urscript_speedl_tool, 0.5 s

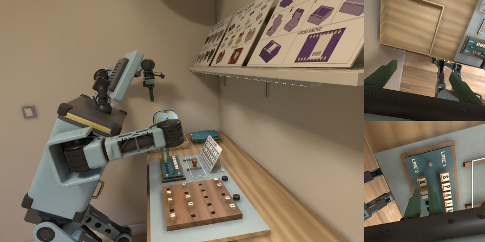R -128 483 1170, 0 100 0, 99 0 14, 16. L -208 202 1472, 0 100 0, 16 0 -99, 110. Base. Camera 554, -2 24 97, 100 8 0

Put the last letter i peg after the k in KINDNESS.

speedl(in_tool([0.001, 0.000, 0.025, 0.00, 0.00, 0.00]), a=5) # right
rq_move(182) # right
speedl(in_tool([0.000, 0.000, 0.000, 0.00, 0.00, 0.00]), a=5) # left
rq_move(0) # left
set_base([0.000, 0.000, 0.000])
